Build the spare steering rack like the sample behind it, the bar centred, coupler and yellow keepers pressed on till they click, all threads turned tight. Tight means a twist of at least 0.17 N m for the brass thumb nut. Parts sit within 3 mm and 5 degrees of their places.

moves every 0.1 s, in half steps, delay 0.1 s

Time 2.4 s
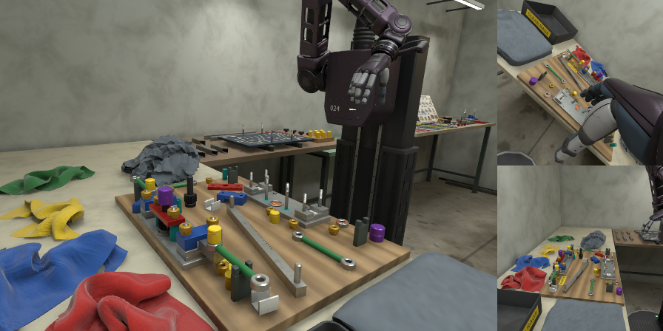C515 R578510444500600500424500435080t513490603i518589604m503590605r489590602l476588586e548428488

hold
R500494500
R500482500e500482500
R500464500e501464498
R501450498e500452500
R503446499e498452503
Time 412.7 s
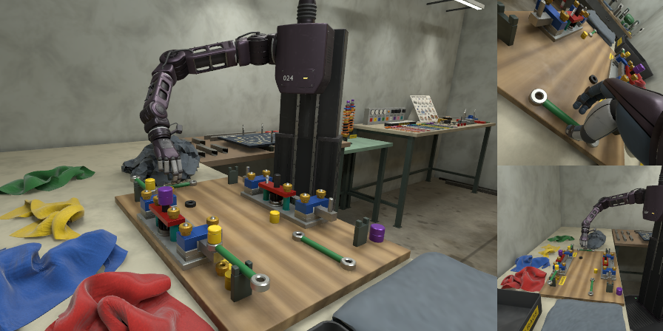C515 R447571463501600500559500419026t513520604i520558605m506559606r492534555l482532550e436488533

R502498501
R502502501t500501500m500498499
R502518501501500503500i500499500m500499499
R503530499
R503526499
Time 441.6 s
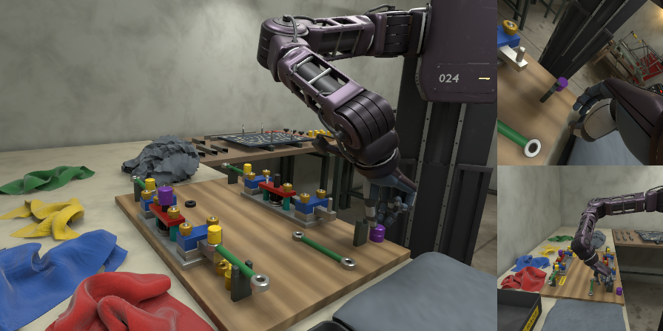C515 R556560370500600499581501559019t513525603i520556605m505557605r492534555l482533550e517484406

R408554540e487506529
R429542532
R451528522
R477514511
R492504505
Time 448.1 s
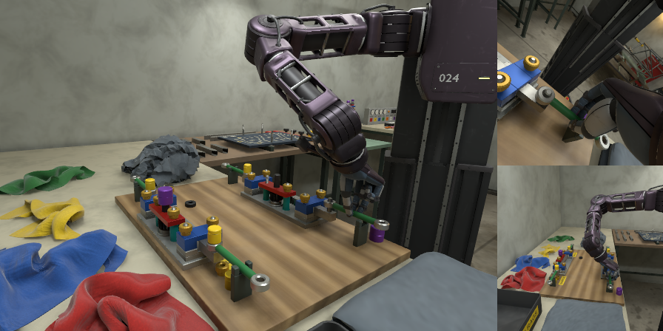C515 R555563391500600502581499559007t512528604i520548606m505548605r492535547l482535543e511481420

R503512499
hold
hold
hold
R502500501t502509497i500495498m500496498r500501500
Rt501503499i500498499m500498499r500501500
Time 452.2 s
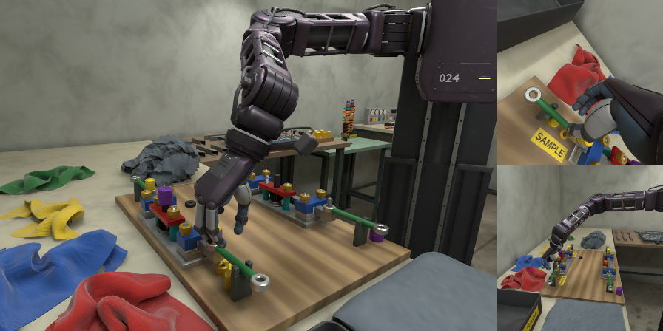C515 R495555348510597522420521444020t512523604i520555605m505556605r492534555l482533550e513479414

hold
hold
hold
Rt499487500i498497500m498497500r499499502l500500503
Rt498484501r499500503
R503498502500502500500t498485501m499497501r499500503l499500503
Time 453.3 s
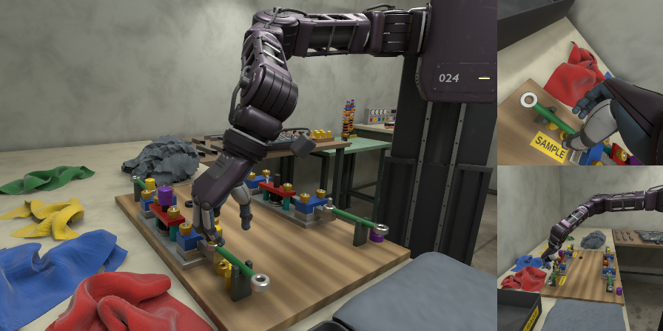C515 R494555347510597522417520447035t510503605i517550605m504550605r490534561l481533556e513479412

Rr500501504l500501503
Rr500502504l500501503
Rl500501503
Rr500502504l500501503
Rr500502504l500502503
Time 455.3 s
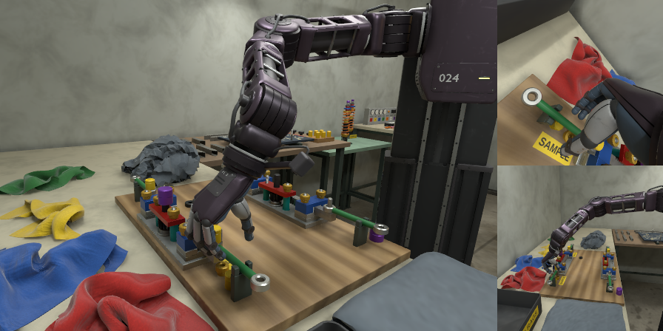C515 R494561347510597522417521447040t509497604i518549605m504549605r490549582l480544574e514482411

Rr500504503
Rr500504502
R503498502r500504502l500501501
Rr500505502l500501501
R502500501r500505502l500501501
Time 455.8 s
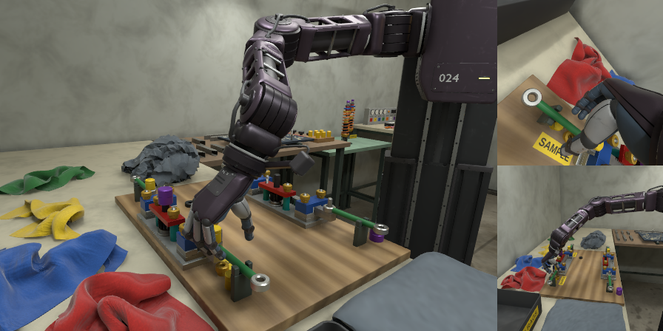C515 R495560347510597522417521447040t509497604i518549605m504549605r490555587l480546576e514482411

R502508501r500504502l500501501
R503516502
R503520502r500501502l501500501
R502522501502500501500r500501502
R502522501l500500501
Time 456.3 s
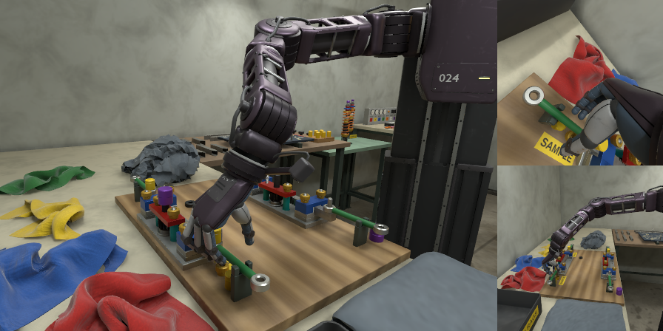C515 R495563347510597522417521447040t509497604i518549605m504549605r490560589l480547578e515484411

R503522502r500502502l500501501
R503520502l500501501
R503520502l500501501
R503518499r500502501l500501501
R502518501r500502501l500501501
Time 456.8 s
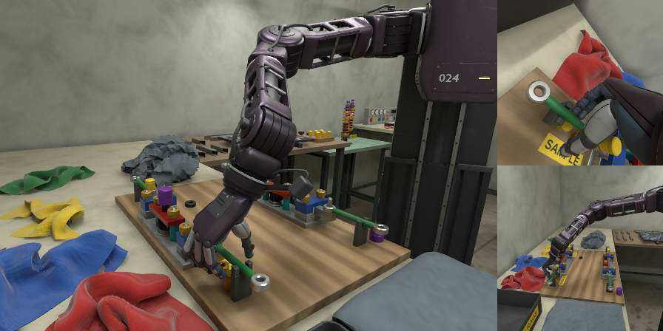C515 R495569348510597522417521448040t509496604i518549605m504549605r490562592l481547579e516487409

R503514502l500501501
R503514502r500501501l500501501
R503514502r500501501l500501501
R504514500r500501501l500501501
Rr500501501
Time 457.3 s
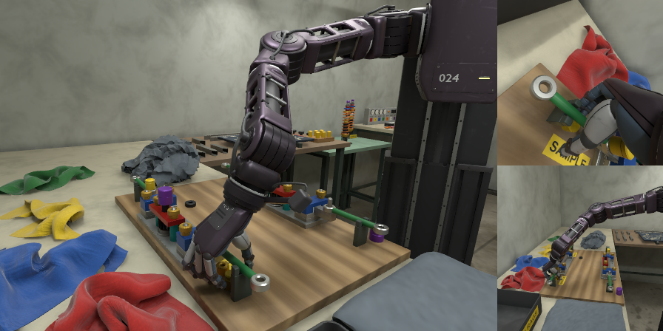C515 R495573348510597522417521448040t509496604i518549605m504549605r490565594l481549581e518490408

Rr500501501l500501501
Rr500501501
R501498503r500501501l500501501
hold
Rr500501501l500501501
Rr499497501l500498501
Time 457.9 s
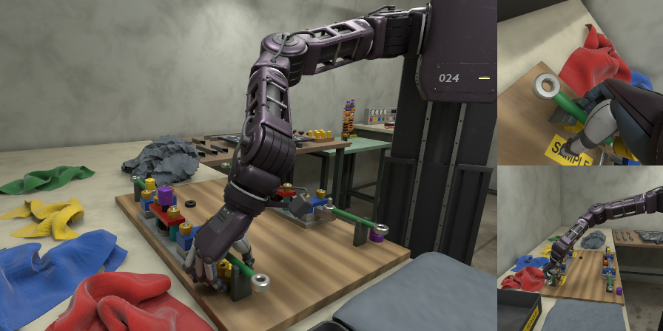C515 R495574348510597522417521448040t509496604i518549605m504549605r490566596l480550583e518491408

Rr500501501l499500501
Rr500502501l501498501
Rl501505501
Rr500503501l501505501
Rl500505501
Rr500502501l499505501
Rl499505501
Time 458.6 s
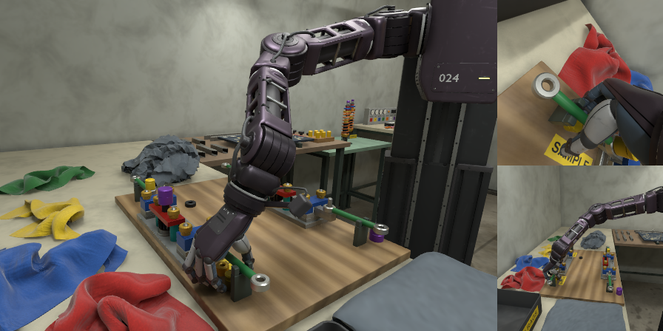C515 R495574348510597522417521448040t509496604i518549605m504549605r490570598l481555585e518491408

Rr500502501l499505501
Rl500505501
hold
Rr500502501l500503501
Rl500502501
Rl500502501
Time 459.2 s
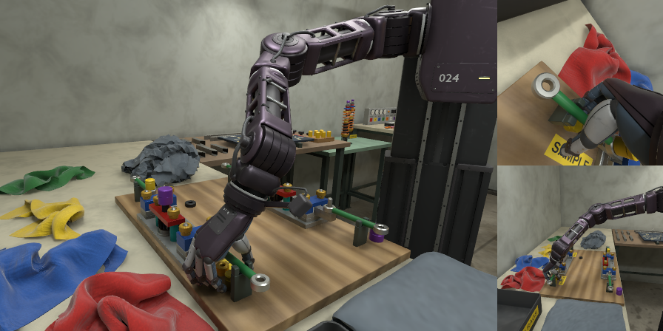C515 R495574348510597522417521448040t509496604i518549605m504549605r490573600l480563587e518491408

R504498500r500502501l500502501
R511498502l500503500
R514498504r500502501l500503500
R515498507r500502501l500502500
R515498509
R515498509r500502501l500501501
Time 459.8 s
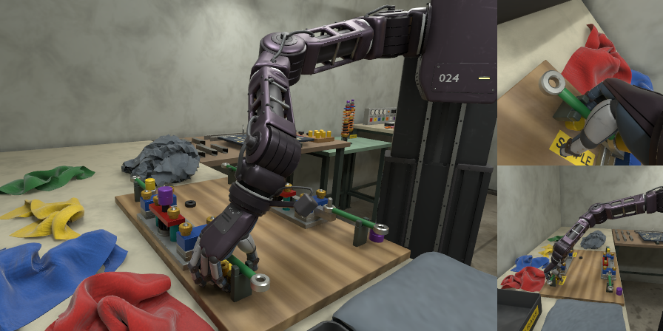C515 R497574349510597522417521447040t509496604i518549605m504549605r490577601l480567588e517490409

R514498511r500502500
R515498509r500503500l500501501
R515498509l499502500
R515500509l499503500
R514500508r500501501
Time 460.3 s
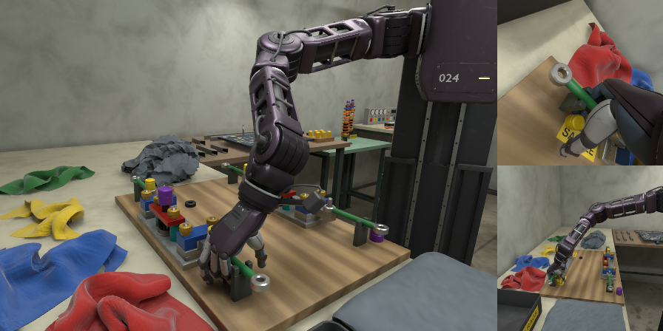C515 R500574351510597522417520447040t509496604i518549605m504549605r490580601l479569589e516490411

hold
Rl500501500
Rl500501500
Ri500500499
R503496499l500501500
R498492496r500501500
R493486493
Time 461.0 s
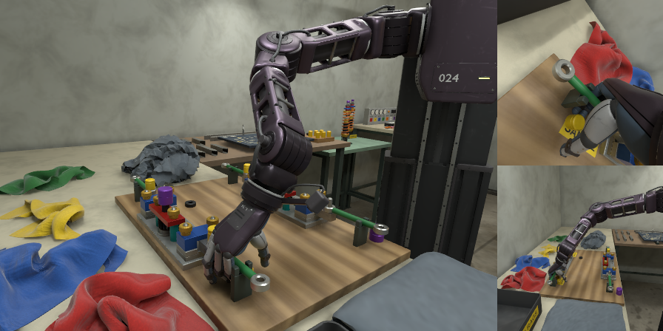C515 R501574351510597522417521448040t509496604i518549605m504549605r490581602l479572589e516490412

R486482492i500497500l500501500
R485482491
R483484490i500499500
R484482488i500502501l500501500
R486472489
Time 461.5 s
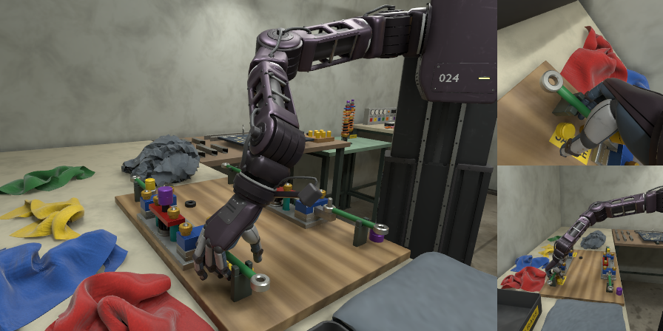C515 R498571349510597522417521447039t509496604i518547605m504549605r490582602l479573589e516488411

R490460494
R495446497l500501500
R500438500
R502438501
R502448501l500501500
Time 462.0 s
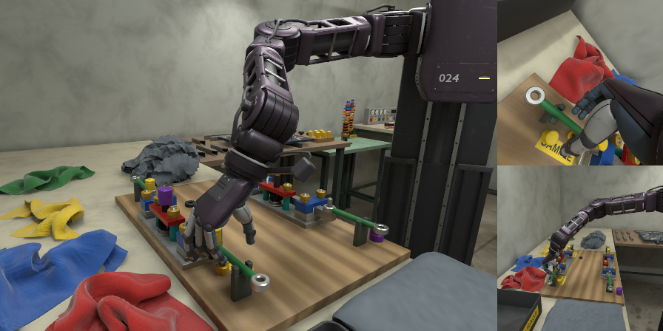C515 R495561347510597522417521448040t509496604i518549606m504549605r490582602l479574589e514484412

R502468501
hold
Rl500501500
hold
hold
Rt504505501i502528500m502527500r500463486l502469494
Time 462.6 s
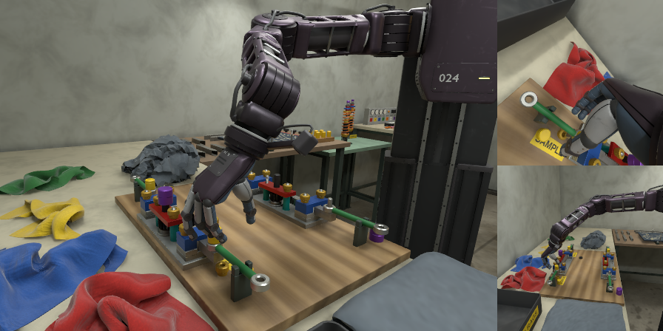C515 R495554347510597522417521448040t509496604i518549606m504549605r490582602l478576589e513480413

Rt504493499i502536500m502538500r501451458l504456472
Ri501529499m501532500r502461457l504464461
Ri500515498m500517499l502486470
Ri500508498m500508499l500499487
Rm500504499
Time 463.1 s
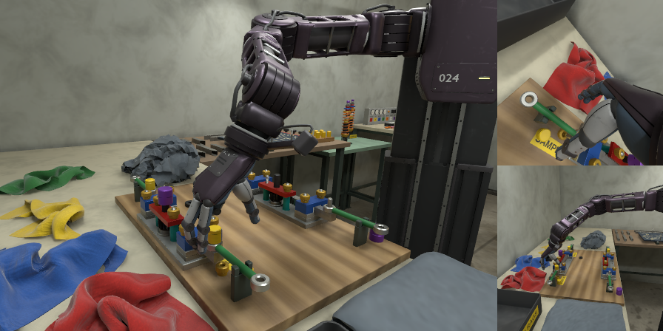C515 R495554347510597522417521448080t512491603i519584606m505586606r491533561l482532554e513480413

Rr500500498l500501498
hold
Rr500500498
R504496500500490500500t500517501i500488501m500488500r500501498
R508494502499476502500
R510494506499454506500i500488500m500488500
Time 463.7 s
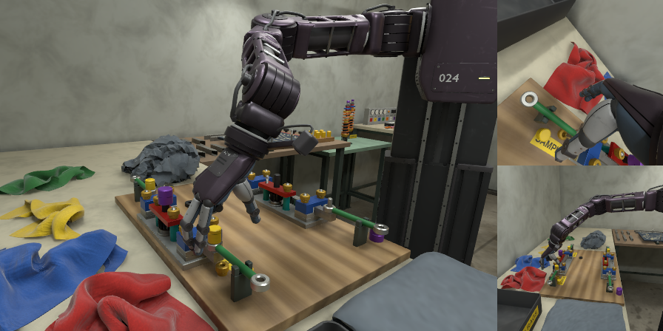C515 R495554347510597523418521446080t513493604i519586605m505587605r491533557l482533551e513480414

R512496507498434508500t500512500i500490500m500488500
R515500509496418510500t500507500i500489500m500488500
R517502510495410509500t500508500i500489500m500488500e485492544
R518504513495408509500t500505500i500496500m500495500
R516502512493410507500i500496500m500496500
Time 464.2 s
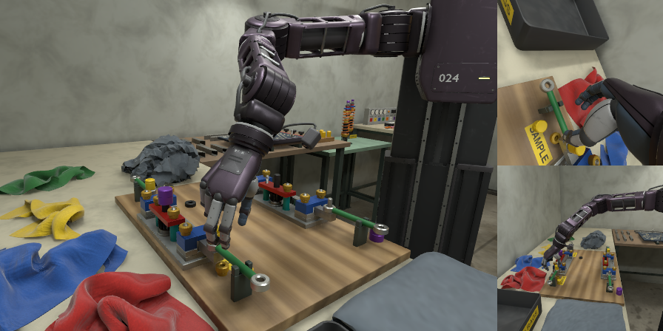C515 R497554349491597521459515410041t513513604i519566606m505567605r492534556l482533551e510479423

R516502512492412505500t500501500
R513502513491416504500t500506499i500495499m500496499r500500498l500500498
R512502512491420504500t500502500i500498500m500499500r500500499l500500499
R511502509491420504500t500500501i501500500
R511502509490418501500t500498500r500500501
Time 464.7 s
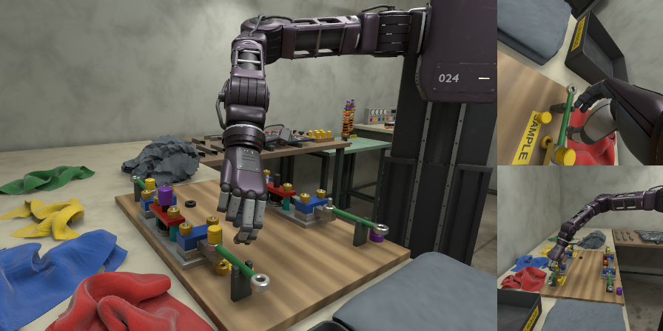C515 R500555351478598502530508405030t513519604i519561605m505561605r492534555l482533549e508480431

R512504512491414499500t500499500i500501500
R512506512490412496500
R511528509490424496500
R510554506492440498500
R507564504496464500500
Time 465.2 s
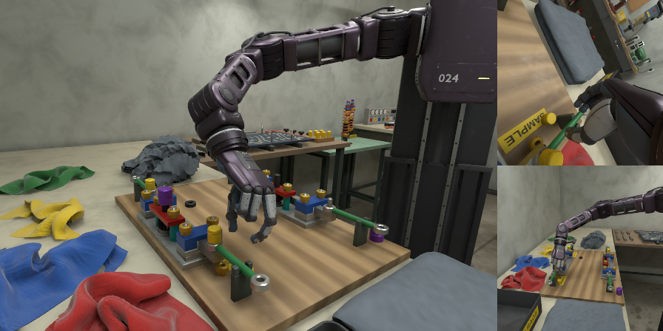C515 R502557353486597480584501445033t512517604i520562605m505562605r492534556l482533550e510489429

R505556503
R503534502
hold
hold
hold
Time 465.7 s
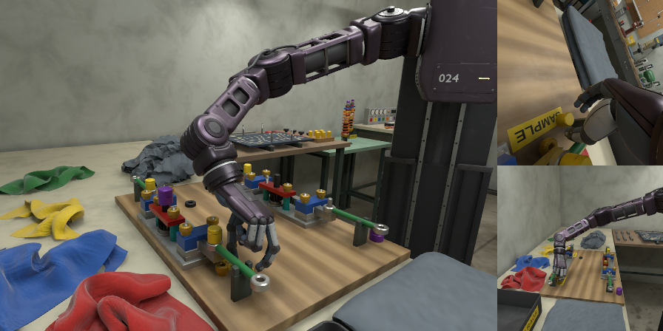C515 R503568353490597476591500459033t512517604i520562605m505562605r492534556l482533550e514497423

R500514500e502516497
R500528500e507524488
R503526499
hold
hold
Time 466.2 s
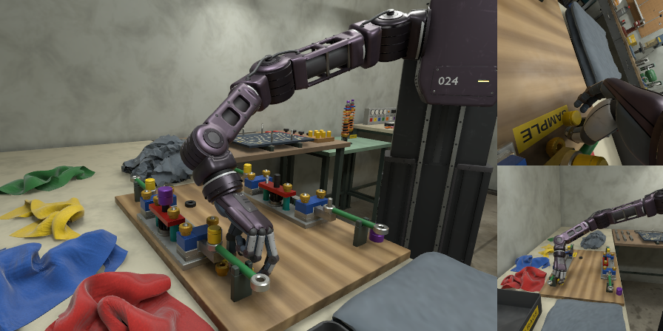C515 R503572353489597476591500459033t512517604i520562605m505562605r492534555l482533550e515500421

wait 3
Rt500505500i500495500m500495500
hold
Rt500505500i500495500m500495500
Rt500504500i500495500m500495500
Rt500504500i500495500m500495500
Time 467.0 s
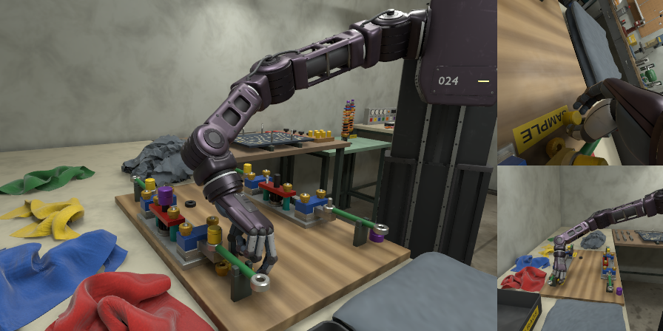C515 R503572353489597476591500459023t513521604i520558605m505557605r492534555l482533550e515500421

Rt500504500i500495500m500495500
Rt500499500m500495500
Rt500505499i500497499m500498499
Rt501514496i499494498m500495497r500500498l501500499
Rt503523492i499492497m500492496l501500498
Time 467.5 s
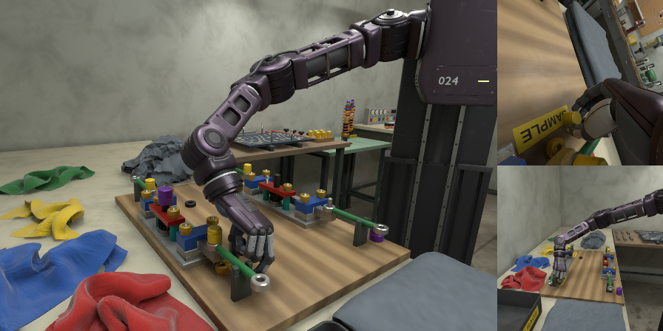C515 R503572353489597476591500459017t512523605i520552605m505552606r492534555l482533550e515500421

R503496502502498501500t503523492i498490497m500491496r500500497
R510480511502492501500t502519494l501500498
R522464525500486500500t501515496i499492498m500492497r500500498l501500498
R544458550500470500500i499492497r500500498
R565460575500456500500t502515495r500500498l500500498
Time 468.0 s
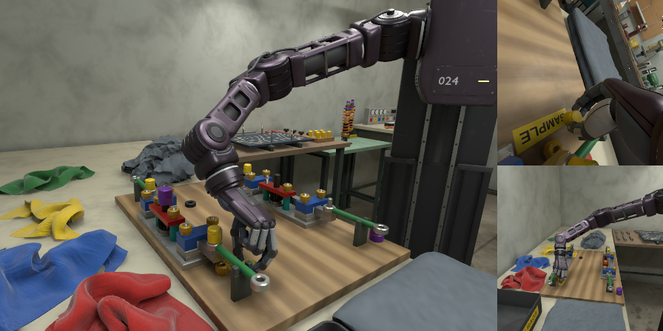C515 R504569355490597476593501463015t513525604i520553606m505552605r492534552l483533547e513498424

R579460589500446500500t502518494i498491497r500500498l500500498
R584462593501444498500t503520493m499491496r500500498
R584462593501442498500t503522491i498489496m499489495r500500498l500501498e487464563
R584464593501442498500r500501498
R584462593501442498500
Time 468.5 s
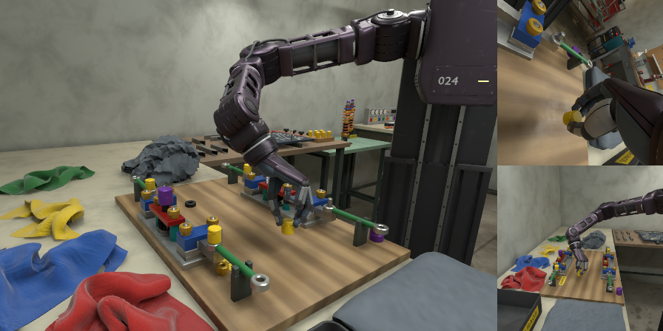C515 R522560375500597474600501505014t513525604i520553605m505552605r492534549l482533544e508490442

R584462593501442498500t502521492l500501499
R579466589501444498500
R574472583501450498500r500501499
R554490561501462498500
R535508538503476499500
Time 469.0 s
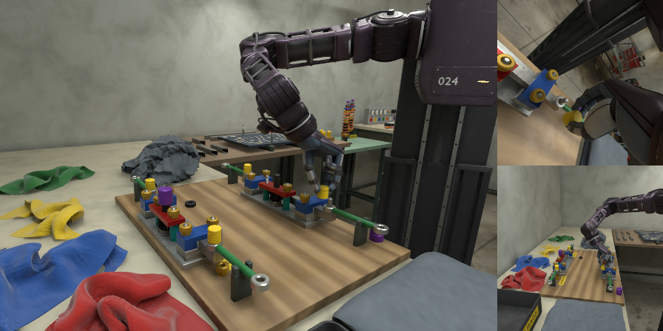C515 R542551397512597477587501549014t513525604i520552605m505552605r492535548l482535543e507484453

R518514516503488499500t502518494i498490497m499491496r499501499
Rt501515495i499492497m500493497
R503502499501498498500
hold
Ri498492498
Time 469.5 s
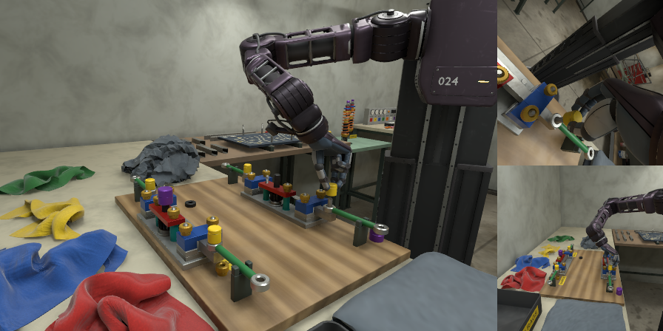C515 R546553402515597479581500559015t513525604i520552605m505552605r491536547l482535543e508485454

R501502498
R501506498502500504500
R501510498
R501508498503500502500
R501508498
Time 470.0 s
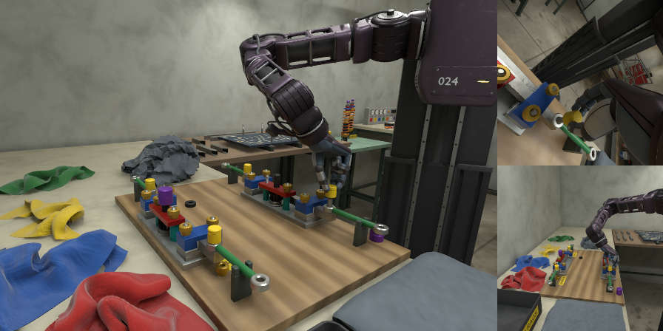C515 R546554402514597481581500559015t513525604i520553606m506553605r491536547l482535543e508486453

R503506499
R503506499
R502506501
hold
hold
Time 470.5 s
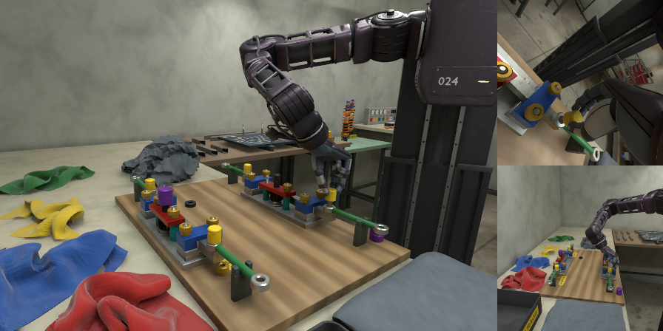C515 R546556402514597482581500559015t513525604i520553606m506553605r491536547l482535543e508486452

hold
hold
hold
R501500498t502515495m499492497
hold
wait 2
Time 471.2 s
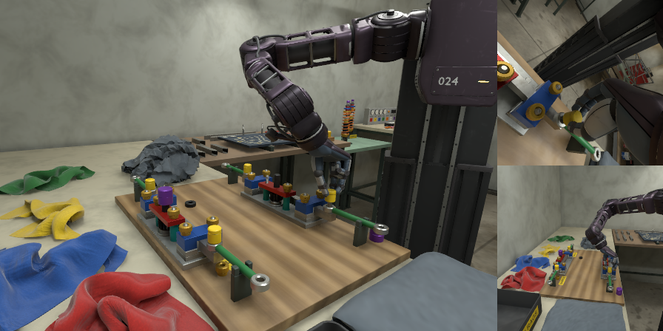C515 R546556402514597481581500559015t513525604i520553606m505553605r491536547l482535543e508487452

R503504499t503524491i498487495m500488495r500500501l500500501
R503508499t505535483i497481492m499482491
R501510498t505535482
R501510498t505536481i497480491m498481490r500500499
R504508498l500500499
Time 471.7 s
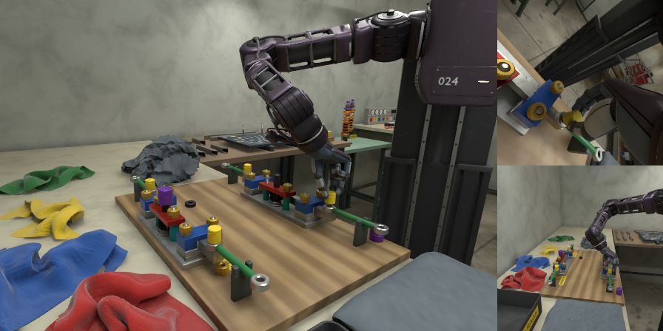C515 R546558402514597481581500559014t513526604i520552605m507552605r491536548l482535543e508487451

R505504496
R504502493i495482492
R503500495
hold
R502500501t508540476i491484492m496477487r500501500
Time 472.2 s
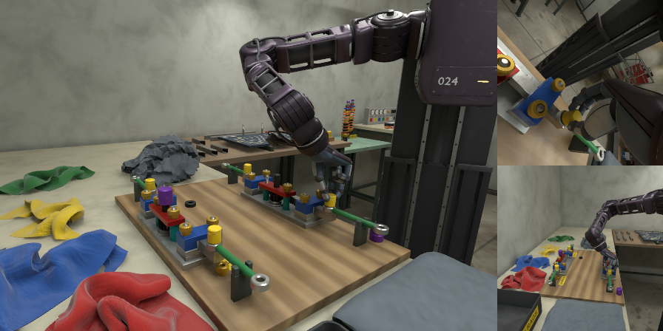C515 R546558402514597482581500559011t512526604i526548604m508552605r491536547l481535542e508488450

R500504500t509543471i490482491m496475485
R503508499t509542472m496476485
R503510499t508542472i491481490
R504512498t508544468i492476487m499474483
R504514498i494474486m499474484
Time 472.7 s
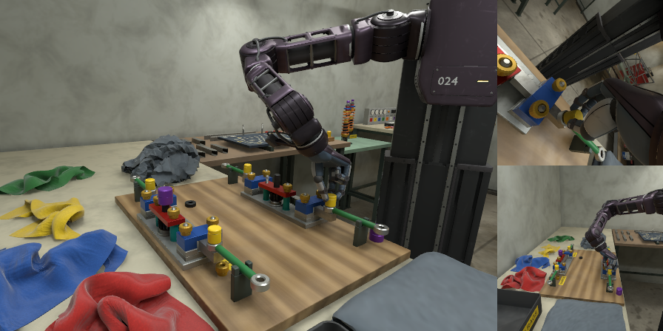C515 R546559402514597481581500559011t515528604i522551605m504552605r491536547l481535542e508488451

R504518498
R503520499t505543469m500475485
R501520498t502543468i495475487m500477486
R501522498e500502493
R498524499
